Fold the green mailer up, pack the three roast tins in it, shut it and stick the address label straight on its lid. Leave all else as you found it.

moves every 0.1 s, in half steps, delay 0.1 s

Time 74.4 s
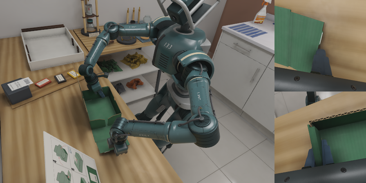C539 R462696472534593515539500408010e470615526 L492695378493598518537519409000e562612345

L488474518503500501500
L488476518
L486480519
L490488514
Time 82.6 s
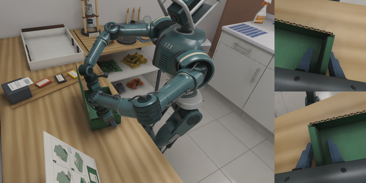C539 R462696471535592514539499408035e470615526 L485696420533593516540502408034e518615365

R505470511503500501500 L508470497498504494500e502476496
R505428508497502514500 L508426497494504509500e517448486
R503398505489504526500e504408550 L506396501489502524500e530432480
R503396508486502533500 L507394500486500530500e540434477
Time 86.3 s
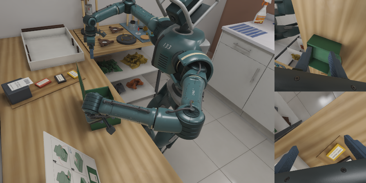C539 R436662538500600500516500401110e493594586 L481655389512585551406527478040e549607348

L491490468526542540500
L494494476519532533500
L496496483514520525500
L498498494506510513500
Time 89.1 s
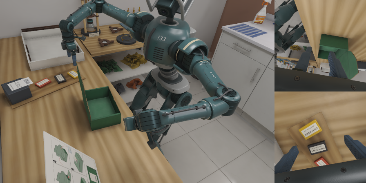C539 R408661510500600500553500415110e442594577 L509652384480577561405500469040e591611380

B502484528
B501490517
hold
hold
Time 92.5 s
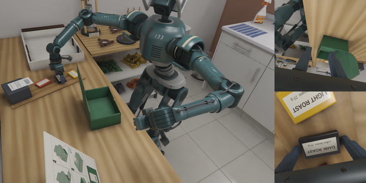C539 R386696507500600500559500419096e427610563 L516652386475577559408500461040e597611389

hold
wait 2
R501500502500500500496
hold
R500500500
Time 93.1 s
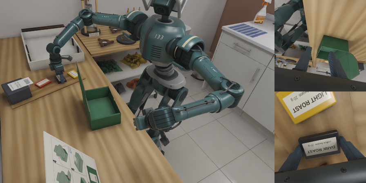C539 R386696508500600500559500419085e427610563 L516652386475577559408500461040e597611389

R499486498
R500464500
R500432500
R500406500
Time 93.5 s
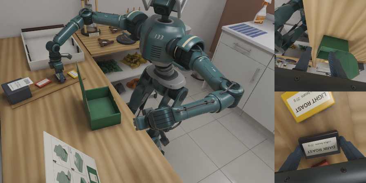C539 R386691508500600500559500419085e427609564 L516652386475577559408500461040e597611389

R498390501e506458517
R498388501e508454512
R500414500
R502458499
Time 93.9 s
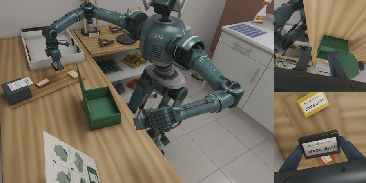C539 R386667507500600499559500419085e429599568 L516652386475577559408500461040e597611389

R500492500
hold
hold
hold
R543496489500486500500
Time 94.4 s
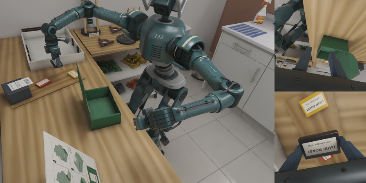C539 R386666507500600500559500419085e429599568 L516652386475577559408500461040e597611389

R586494478500474500500
R609490473501468502500
R610492471500468500500e506488513
R609492473499470498500e504486502
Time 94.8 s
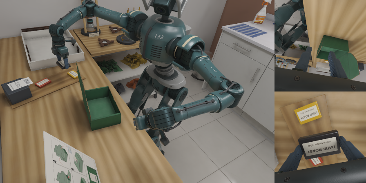C539 R400665504499600500570500429085e430598572 L516652386475577559408500461040e597611389

R607492474501470497500e501486494
R606492472502470499500e499488487
R607492471500468500500e498486478
R607492471499468498500e497486473
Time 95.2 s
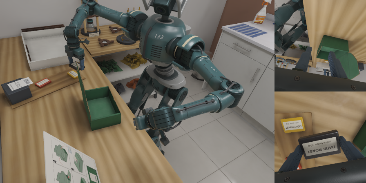C539 R423664498500600500584500446085e430595571 L516652386475577559408500461040e597611389

R606492472499468498500e497484462
R605494468502468499500e494484447
R599496462500468500500e497480433
R585500440499468498500e498482413
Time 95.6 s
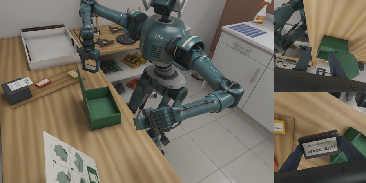C539 R447662490499600501595501470085e429591559 L516652386475577559408500461040e597611389

R568502420499468498500e504486392
R552506404501468497500
R543510398499468498500
R539510394499468498500
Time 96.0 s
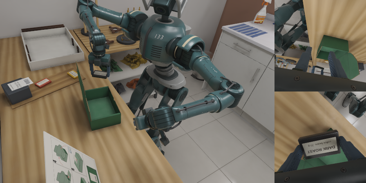C539 R461663473500600501600500493085e431590536 L516652386475577559408500461040e597611389

R534510394498470501500e530510395
R531512394498470501500e536514398
R526516393498470501500e541522405
R515522395498470501500e543530412
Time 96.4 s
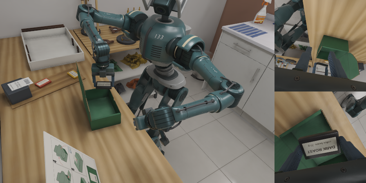C539 R468665451500600501599500515085e438594514 L516652386475577559408500461040e597611389

R505530394497472499500e547538417
R501542402497474499500
R498556413498478501500
R498578446498486501500
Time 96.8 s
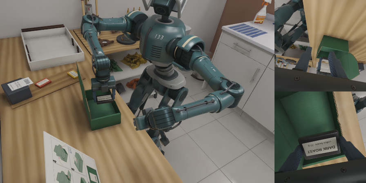C539 R470673430501600500594499534085e448603498 L516652386475577559408500461040e597611389

R495596477
R495596496e510550486
R496580500
R498554501
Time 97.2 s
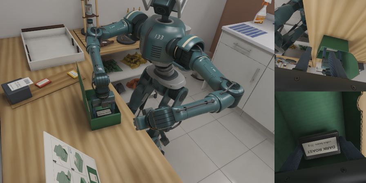C539 R470689425501600500592499538085e451612494 L516652386475577559408500461040e597611389

R498534501
R497516499
hold
hold
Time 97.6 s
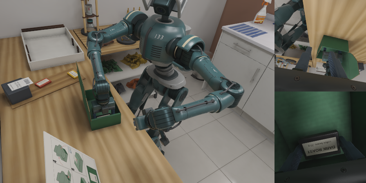C539 R470697425500600500592500538085e452617493 L516652386475577559408500461040e597611389

hold
hold
hold
L499500498
hold
hold
hold
R500500500
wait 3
R500500500500500500511
hold
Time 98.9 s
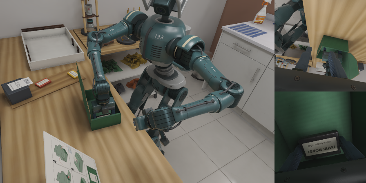C539 R470697425500600500592500538084e452617493 L516652386475577559408500461040e597611389

hold
hold
R500494500
R498478501
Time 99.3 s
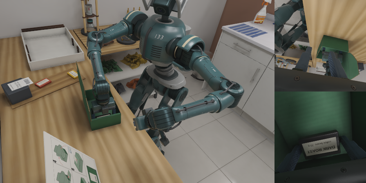C539 R470697425500600500592500538095e452617493 L516652386475577559408500461040e597611389

R498452501
R498420501
R504398502e493440507
R519394507e495436510
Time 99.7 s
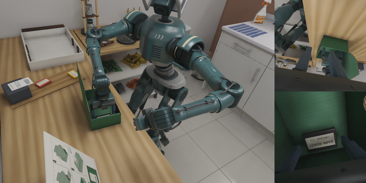C539 R470688425500600500592500538095e451612495 L516652386475577559408500461040e597611389

R518410529503504501500e486440523
R492444569503516501500e458452556
R465476604500528500500e435462587
R452488617499532498500e431470607
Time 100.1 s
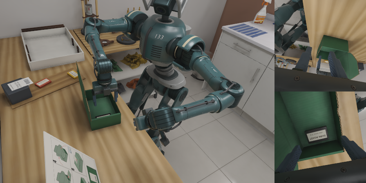C539 R472669432500600500594500534095e446599501 L516652386475577559408500461040e597611389

R451488620502532499500e442472609
R451488620502532499500
R453488619502532499500
R451490620502532499500 L500500500
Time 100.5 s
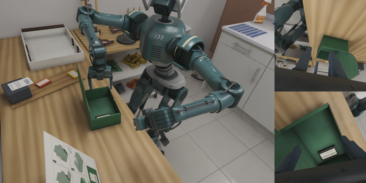C539 R462666456500600499599500511095e434593524 L516652386475577559408500461040e597611389

R452488621503534501500e478490628
R451488620501534502500e491492632
R452488617501532502500e500502636
R449490619502532499500e510516641
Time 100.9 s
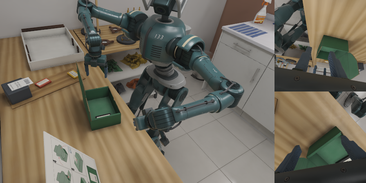C539 R452664481500600499599500488095e429591550 L516652386475577559408500461040e597611389

R441496612502532499500e520522635
R427510597502534499500
R414522580503532501500
R401532571503532501500
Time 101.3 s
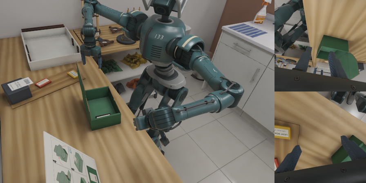C539 R440663504500600499594499465095e432596578 L516652386475577559408500461040e597611389

R396536567500532500500
R395538566500532500500
R403536560501530502500
R427526545501522502500
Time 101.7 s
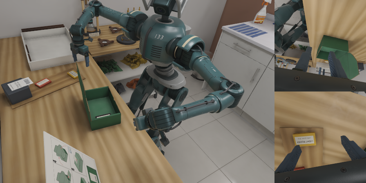C539 R419670518501600499583499445095e437604591 L516652386475577559408500461040e597611389

R455516527501514502500
R480506513
R495502503
hold
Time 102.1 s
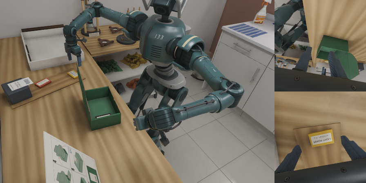C539 R409674525500600500576500435095e438606593 L516652386475577559408500461040e597611389

R499500498500500500500
hold
hold
hold
R489512486500500500515e490488480
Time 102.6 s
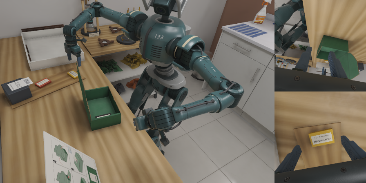C539 R408674525500600500576500435095e438606593 L516652386475577559408500461040e597611389

R479528471
R482554476
R495576492
R500580500
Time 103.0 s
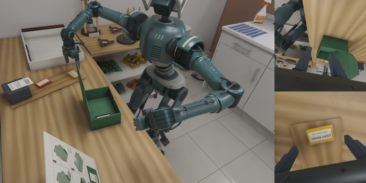C539 R405682521500600500576500435110e435606586 L516653386475577559408500461040e597611389

R500570500e491524487
R500550500e495522492
R500530500
R500512500
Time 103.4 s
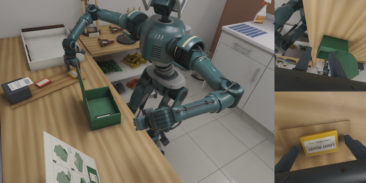C539 R405694522500600500576500435110e433609584 L516652386475577559408500461040e597611389

hold
hold
R500500500500500500471
hold
hold
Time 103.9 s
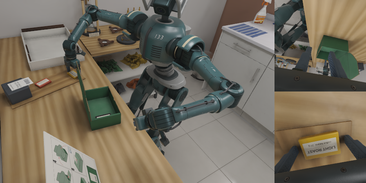C539 R405696522500600500576500435110e433610584 L516652386475577559408500461040e597611389

hold
hold
hold
hold
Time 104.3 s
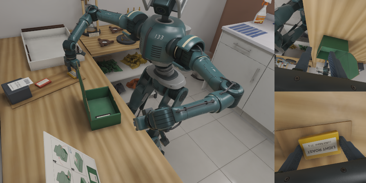C539 R405696521500600500576500435084e433610584 L516652386475577559408500461040e597611389

R500500500500500500496
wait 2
R500496500
R500476500
R500450500
R500418500
R500396500
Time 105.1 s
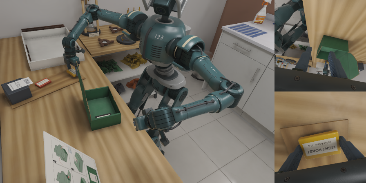C539 R405689521500600500576500435084e434609586 L516652386475577559408500461040e597611389

R498388501
R500398500e507472507
R500436500e504478502
R500476500e501494502
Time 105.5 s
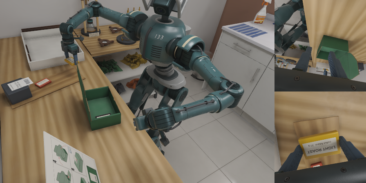C539 R405666521500600500576500435084e437603589 L516652386475577559408500461040e597611389

Re500502500
hold
hold
R536496472500484500500
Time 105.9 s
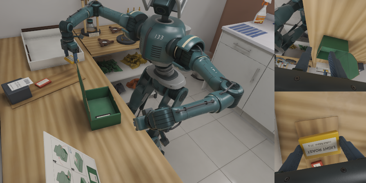C539 R405666522500600500576500435084e437604590 L516652386475577559408500461040e597611389

R577494446500468500500
R596492431501460502500
R595492434500460500500
R595492434499460498500e480478444
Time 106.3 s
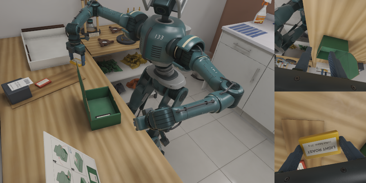C539 R420665511499600500588501453084e434602585 L516652386475577559408500461040e597611389

R595492434499460498500e481472434
R594492432499460498500
R595492434499460498500
R594492432499460498500
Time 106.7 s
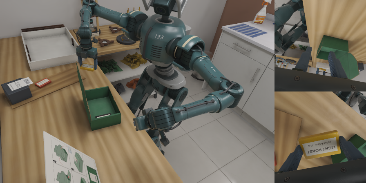C539 R442663494500600500599500484084e429597568 L516652386475577559408500461040e597611389

R592492433500460500500e492478400
R586496427500458500500e500478393
R575502421499458498500e506486389
R536520412499462498500
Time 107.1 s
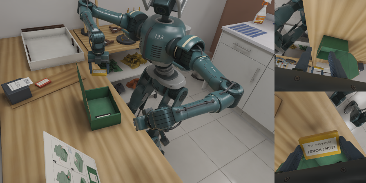C539 R458662481500600500599500511084e428593551 L516653386475577559408500461040e597611389

R497540404499466498500
R474558405499470498500
R468570418498476501500
R477588450498486501500e507548452
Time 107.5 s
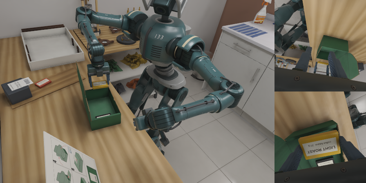C539 R459671462501600501594499534084e430597531 L516653386475577559408500461040e597611389

R487604480498494501500e503554472
R493598497e502550482
R497582502e503542486
R498554501
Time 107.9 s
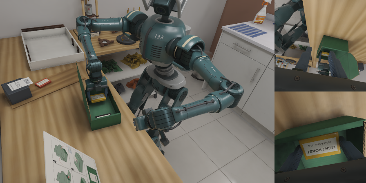C539 R456693458500600500592500539084e432610523 L516653386475577559408500461040e597611389

R498534501
R498516501
R500506500
hold
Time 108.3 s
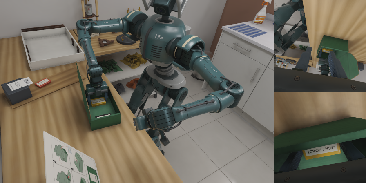C539 R456697458500600500592500538085e432612522 L516652386475577559408500461040e597611389

hold
R500500500
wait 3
R498500501500500500511
hold
R500500500
hold
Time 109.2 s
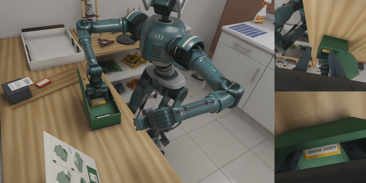C539 R456697458500600500592500538095e432612522 L516652386475577559408500461040e597611389

R500494500
R500478500
R500452500
R500420500
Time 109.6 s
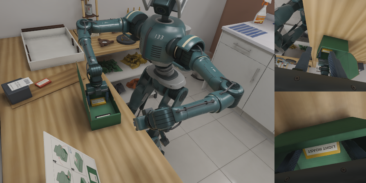C539 R456695458500600500592500538095e432611522 L516652386475577559408500461040e597611389

R504398502e498444518
R517394508e501440516
R517408530500504500500e497446533
R491434568496516500500e485462579
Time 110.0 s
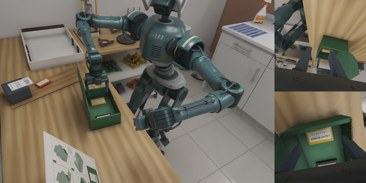C539 R459674459500600500592500538095e431598528 L516652386475577559408500461040e597611389

R465460601491526501500e477478627
R454468616488530500500e484490648
R446472609488532500500e496500653
R428480592488534500500e509512642
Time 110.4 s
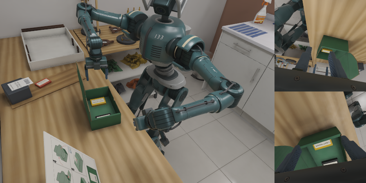C539 R453665476499600494597502524095e428595548 L516652386475577559408500461040e597611389

R407494570488534500500e515522619
R387506540489532502500
R373516521489532502500
R371520510490530499500
